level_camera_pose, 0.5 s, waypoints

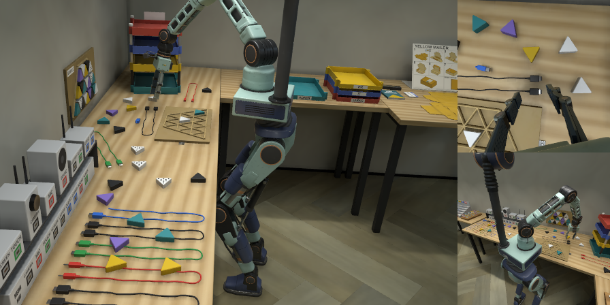R -317 698 2112, -21 97 -8, -36 0 93, 64. Base. Camera 788, 3 43 90, 100 -7 0
R421674778479597492464500593064 B500500500

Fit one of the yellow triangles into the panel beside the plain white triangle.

R396679771495600501519500598064
